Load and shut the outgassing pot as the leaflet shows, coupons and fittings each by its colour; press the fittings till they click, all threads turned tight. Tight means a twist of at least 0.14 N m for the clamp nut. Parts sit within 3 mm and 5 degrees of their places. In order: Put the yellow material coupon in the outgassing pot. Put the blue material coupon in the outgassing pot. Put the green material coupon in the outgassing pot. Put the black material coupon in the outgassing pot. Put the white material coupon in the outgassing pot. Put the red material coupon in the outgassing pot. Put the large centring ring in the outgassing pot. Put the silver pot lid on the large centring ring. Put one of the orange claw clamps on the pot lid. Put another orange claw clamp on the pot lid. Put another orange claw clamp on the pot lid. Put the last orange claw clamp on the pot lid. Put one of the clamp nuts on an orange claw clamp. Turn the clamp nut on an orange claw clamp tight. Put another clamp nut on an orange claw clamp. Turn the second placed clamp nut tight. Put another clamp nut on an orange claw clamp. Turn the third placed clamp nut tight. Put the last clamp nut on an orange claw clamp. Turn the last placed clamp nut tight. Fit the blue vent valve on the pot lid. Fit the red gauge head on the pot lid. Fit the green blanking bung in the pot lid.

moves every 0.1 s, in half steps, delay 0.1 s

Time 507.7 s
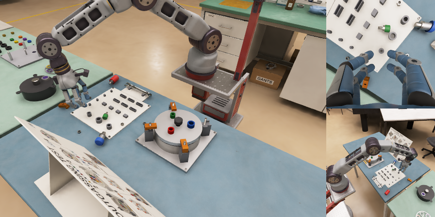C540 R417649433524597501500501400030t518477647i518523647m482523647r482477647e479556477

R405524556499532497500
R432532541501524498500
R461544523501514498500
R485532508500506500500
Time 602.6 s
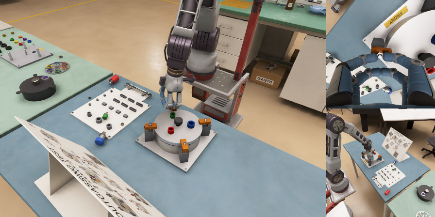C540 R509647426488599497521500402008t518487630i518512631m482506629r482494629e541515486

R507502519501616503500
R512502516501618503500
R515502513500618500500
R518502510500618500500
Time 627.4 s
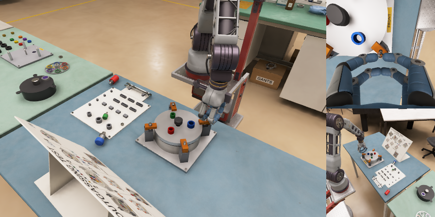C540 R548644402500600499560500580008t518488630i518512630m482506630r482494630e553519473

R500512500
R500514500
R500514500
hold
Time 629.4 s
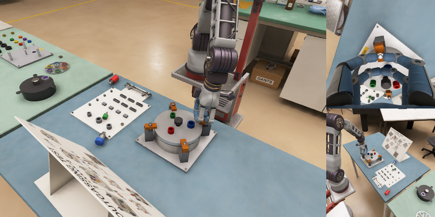C540 R540646406487599502490501401008t519488630i518512630m482506630r482494630e552519473

R510504516500618500500
R513504512502618501500
R516504509502618501500
R517504505502616501500
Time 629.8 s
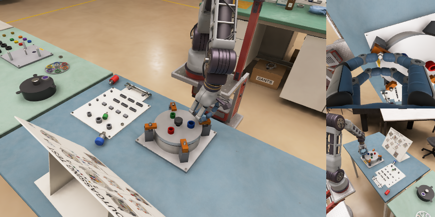C540 R542646409493599511417501444008t518488630i518512630m482506630r482494630e552520471

R518504502500616500500
R518504497500618500500
R517504493502618501500
R516504490502618501500
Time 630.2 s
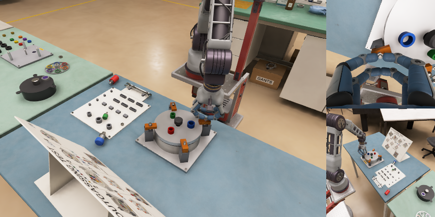C540 R546646410504599512404500527008t518488630i518512630m482506630r482494630e551520471

R513504485500618500500
R511504487501598498500t500505498i500492496m500493496r500507496
R505504491501554498500t500501500i500498500m500499500r500502500
Rt500499500i500501500m500501500r500499500
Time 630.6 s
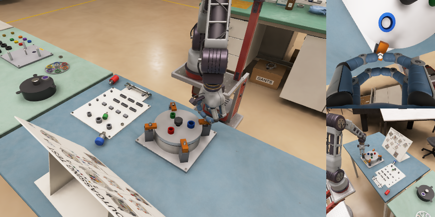C540 R549646408512599506454500589008t518488629i518512630m482506630r482494630e550520472

hold
Rt500498500i500501500m500501499r500499499
R500502500t500498500i500501500r500499499
Rt500495500i500505501m500504500r500496500
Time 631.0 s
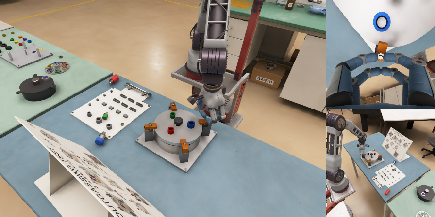C540 R549647407512599505461500592010t518487629i518513629m482508630r482493630e550520472

Ri500507501m500508500r500492500
Rt500497501m500508501r500491501
Rt500500501i500502501
Ri500499500
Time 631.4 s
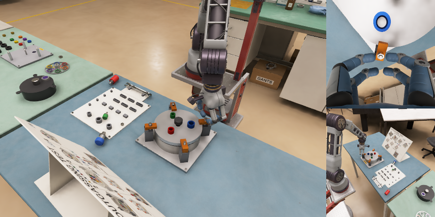C540 R549647407512599505461500592020t518483630i518519630m482514630r482486630e550520472

Ri500497500
R499500504500482500500m500501500
R495498509500438500500
R490498512500400500500
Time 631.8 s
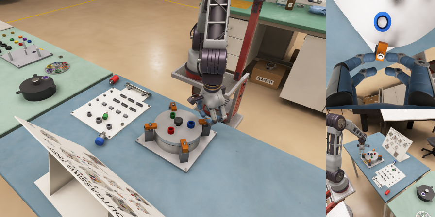C540 R549647407512599506456500590018t518483630i518517630m482516631r482483631e550520472

R486498510500386500500
R485500508500386500500
R484500505500386500500
R482500503500384500500
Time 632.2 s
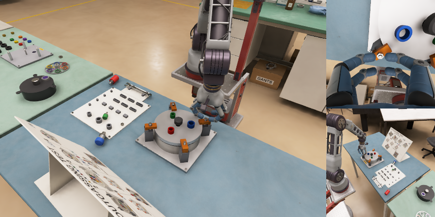C540 R546646410505599513405500531017t518483630i518517630m482517631r482483631e551520471

R482500498500384500500
R483500495500384500500
R485500489500384500500
R488500486500384500500
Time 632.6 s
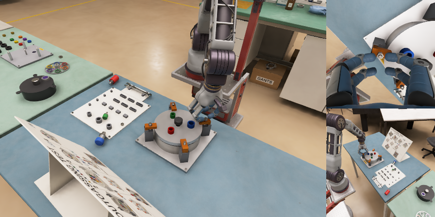C540 R542646410493599512415501447017t518483630i518517630m482517631r482483631e552520471

R490500484500386500500
R495500484500386500500
R497500482500384500500
R502500482500384500500
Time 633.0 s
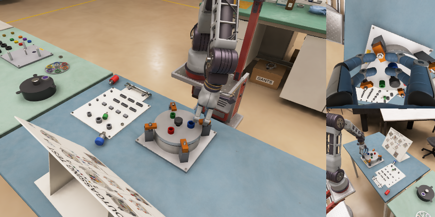C540 R540646406487599503486501401017t518483630i518517630m482517631r482483631e552519472

R505500485498388499500
R509500486498392499500t500502500i500498500m500497500r500503500
R510500488500394500500t500505500i500495500m500495500r500505500
R512502489500398500500m500495500r500505500
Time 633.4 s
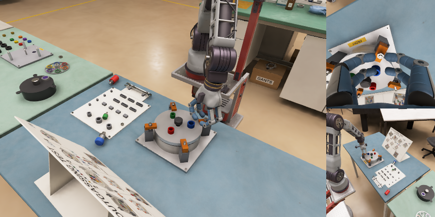C540 R541646402490599492565501424017t518484630i518516630m482516631r482483631e552518474

R513502492500400500500t500504500i500495500m500495500r500505500
R514500494500402500500t500498500i500501500m500495500r500505500
R515502500500402500500i500501500m500495500r500505500
R516502503500402500500m500495500r500506500
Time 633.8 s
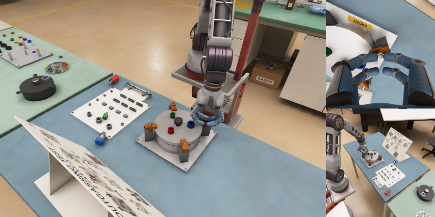C540 R544647400498599488599501489010t518487631i518513631m482510631r482490631e551518475

R515502505500400500500t500501500i500498499m500499499r500501499
R515502507500396500500t500505498i500493497m500495496r500505496
R512502508500402500500t500508496i500489494m500491493r500508493
R506500506500438500500t500508496i500487493m500489493r500511493
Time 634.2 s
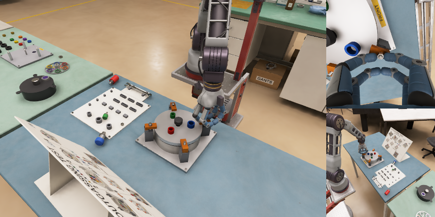C540 R548647401507599490580500560011t518487630i518514631m482507630r482493630e551519474

R501500503r500510494
R500500500501496498500t500507496i500487493r500511494
Rm500489494
R500502500500500500500
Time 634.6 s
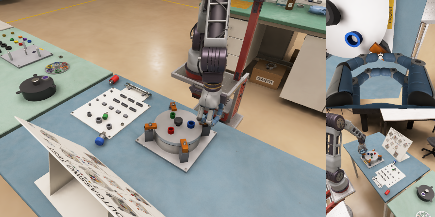C540 R549647402510599492560500580008t518489630i518512630m482506629r482494629e550519474

hold
R498500499500508500500
R494500494500544500500
R490502491500582500500
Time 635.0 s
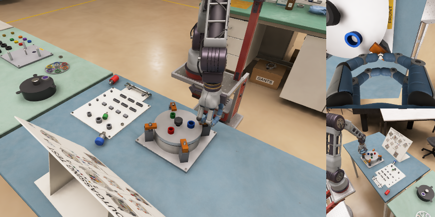C540 R548647402510599492562500578008t518489630i518512630m482506629r482494629e550519474

R486502491500598500500
R485500495500598500500
R484502497499598502500
R485502500499598502500
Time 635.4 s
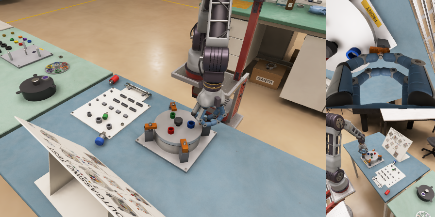C540 R546647400503599488597500523008t519489630i518512630m482506629r482494629e551518474

R484502503500596500500
R486502506500598500500
R487502508500600500500
R488502511500604500500
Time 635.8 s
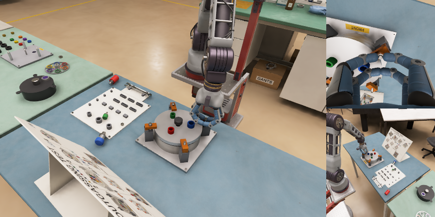C540 R542647401493599489588501452008t519489630i518512630m482506629r482494629e552518474

R489502513500608500500
R493502517499612502500
R496502518499614502500
R501502517500616500500
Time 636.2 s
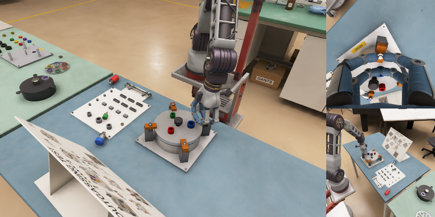C540 R540647404487599498526501403008t519488630i518512630m482506629r482494629e552519473

R503502518500616500500
R508502515500616500500
R512502514500616500500
R515502511500616500500
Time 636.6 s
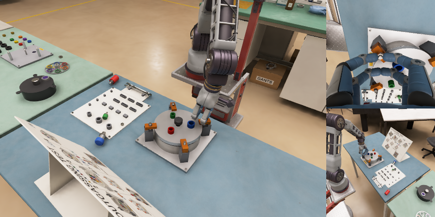C540 R540647408489599508443501418008t519488630i518512630m482506629r482494629e552520471

R517502507500616500500
R518502504500616500500
R519502500500616500500
R518500495501616498500
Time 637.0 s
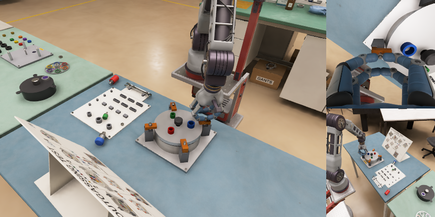C540 R544647410499599513400500491008t518488630i518512630m482506629r482494629e551520470

R518500491501616498500
R514502488500616500500
R511502485500616500500t500507497m500490494r500510494
R508500488500586500500t500503498i500494497m500495497r500505497
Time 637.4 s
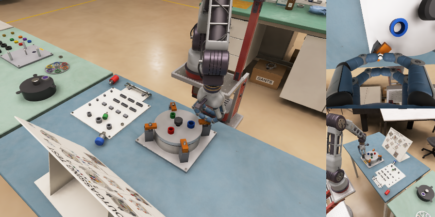C540 R548647409509599510429500570008t518488630i518512630m482506629r482494630e550520471

R502500494500538500500t500499500i500499500m500499500r500501500
R497498501500478500500i500501500m500501500r500499500
R493498508500424500500t500499500
R490498512500394500500t500499500i500501500m500501500r500499500
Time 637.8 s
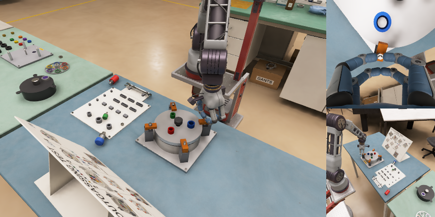C540 R549647408511599506453500588010t518487630i518513630m482507630r482493630e550520471

R486498512500384500500t500498500i500502500m500502500r500498500
R484498510500384500500t500494500i500505500m500506500r500494500
R482500505502384501500t500495500m500508500r500492500
R481500500502384501500t500498501i500503500m500507501r500493501
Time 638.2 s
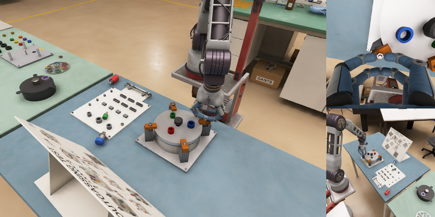C540 R546647410503599513403500525015t518484630i518515631m482509630r482491630e551520471

R482500496500384500500t500501501i500499500m500505501
R483500493500384500500i500499500
R487500489500386500500t500501500r500499500
R490500486500386500500r500499500
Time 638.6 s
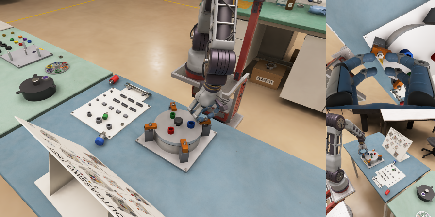C540 R541647409492599511419500442019t518483631i518517631m482516631r482484631e552520471

R490500484500384500500
R495500482500384500500
R500500481500384500500
R504500482500386500500
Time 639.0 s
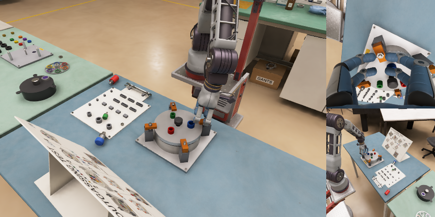C540 R539647406487599502492501400018t518483631i518517631m482517631r482483631e552519472

R505500485500388500500
R509500486500392500500t500504500i500497500m500496500r500504500
R512502489500396500500t500505500i500495500m500495500r500505500
R513502492500400500500t500505500i500495500m500495500r500505500
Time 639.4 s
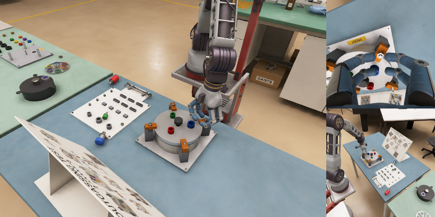C540 R541647402490599492569501428017t518484631i518517631m482516631r482484631e552519474

R513500494500402500500t500499500i500495500m500495500r500505500
R514502494500402500500i500501500m500495500r500505500
R515502500500402500500i500501500m500495500r500505500
R514502502500404500500m500495500r500505500
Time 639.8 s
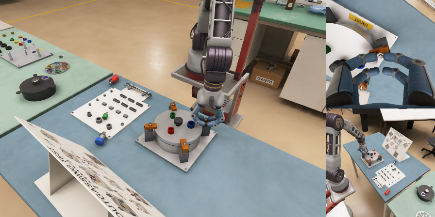C540 R544647400498599487600501494011t518486631i518513631m482510631r482490631e551518475

R515500505500402500500t500502499i500496498m500498498r500502498
R514502509501398498500t500505498i500491496m500495496r500506496
R512502510501408498500t500508496i500487493m500491493r500510493
R507502504500446500500t500508496i500487493m500490493r500510493
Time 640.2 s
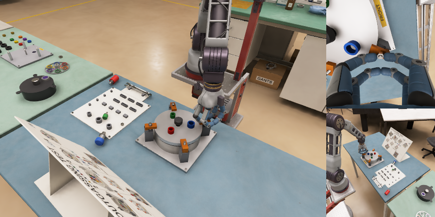C540 R548647401508599490577500563010t518487630i518513630m482507630r482494630e550519474

R502500501t500508496i500487493m500489494r500510494
hold
hold
R493502496500544500500
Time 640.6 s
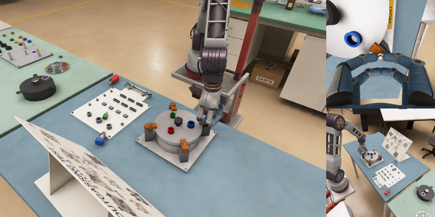C540 R549647402510599492560500580008t519488630i518512630m482506629r482494629e550519474

R488502490500588500500
R486502491500602500500
R485500495500600500500
R484502497500596500500
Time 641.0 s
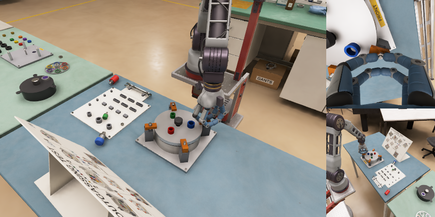C540 R547647401505599489592500540008t519488630i518512630m482506629r482494630e551519474

R483502501500596500500
R484502503500596500500
R486502506499598502500
R487502508499600502500
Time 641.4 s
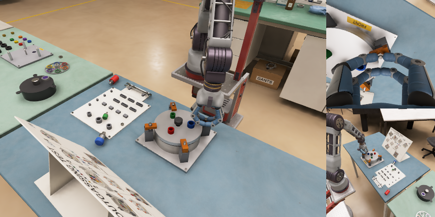C540 R543647400496599488595500469008t519488630i518512630m482506629r482494630e552518474

R488502511500604500500
R489502513500608500500
R493502517500612500500
R496502518500614500500
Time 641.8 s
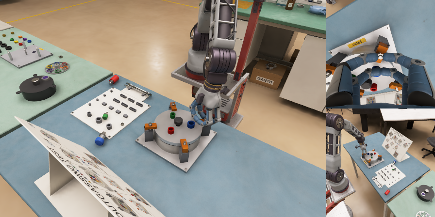C540 R540647403488599495546501411008t519488630i518512630m482506629r482494630e552519473

R501502517500616500500
R505502518499616502500
R508502515499616502500
R510502514500616500500
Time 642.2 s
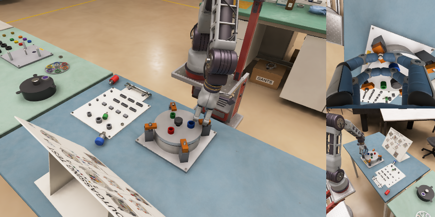C540 R540647407488599506462500408008t519488630i518512630m482506629r482494630e552520472

R513502511501616498500
R517502507500616500500
R518502504502616501500
R519502500500616500500
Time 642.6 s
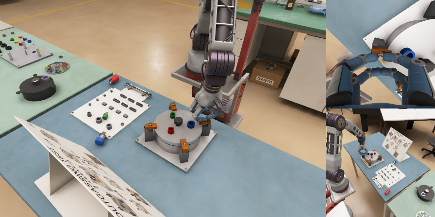C540 R543647410496599513405500469008t519488630i518512630m482506629r482494630e551520470

R518502495500616500500
R518502491500616500500
R514502488500616500500
R511502485500616500500m500490494
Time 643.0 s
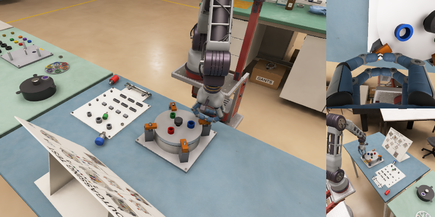C540 R547647410507599512415499553008t519488630i518512630m482506629r482494630e550521470

R508500488501586498500t500503498i500494497m500495497r500505497
R502500492501538498500t500499500i500499500m500499500r500501500
R497498501500478500500i500501500m500501500r500499500
R493498510500424500500t500499500
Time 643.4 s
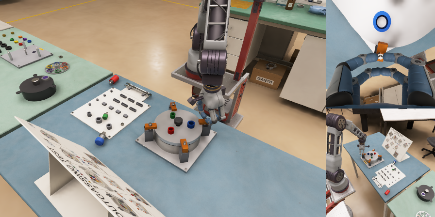C540 R549647407512599506461499592009t519488630i518512630m482506630r482494630e550520471

R489498513498394499500t500499500i500501500m500501500r500499500
R486498510500384500500t500498500i500502500m500502500r500498500
R485498508500384500500t500494500i500506500m500506500r500494500
R482500505500384500500t500495500i500505500m500508500r500491500
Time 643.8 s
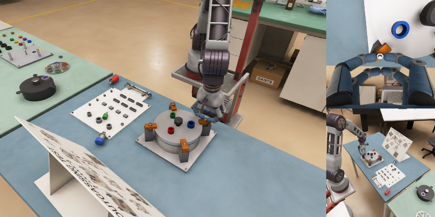C540 R547647410506599512411500545012t518486630i518514631m482508630r482492630e550520471

R481500500500384500500t500498500i500502499m500507500
R482500496500384500500i500499500
R483500493500386500500t500502500
R487500489500386500500
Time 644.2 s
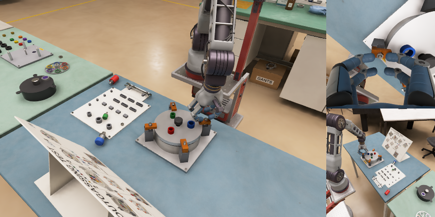C540 R542647410495599513408500460020t518482630i518518630m482516630r482484630e551520471

R490500486500384500500
R492500485500384500500t500500501m500501501
R495500484500384500500
R498500480500384500500
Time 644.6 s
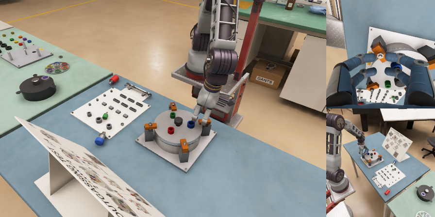C540 R540647407488599505471501404018t519483630i518517631m482516630r482483630e552520472

R502500482500386500500
R505500483500388500500
R511500487500392500500t500504500i500496500m500496500r500503500
R512502489500396500500t500505500i500495500m500495500r500505500
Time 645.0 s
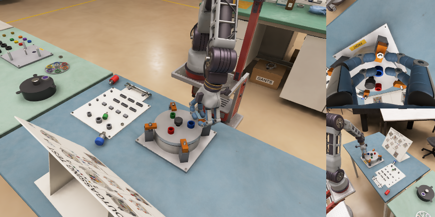C540 R540647402489599494554501416018t519483631i518517631m482517631r482483630e552519473

R513502492498400499500t500505500i500495500m500495500
R514500494498402499500t500499500i500495500m500495500r500505501
R516502497500402500500i500500499m500495500r500505501
R515502500500402500500m500495499r500505500
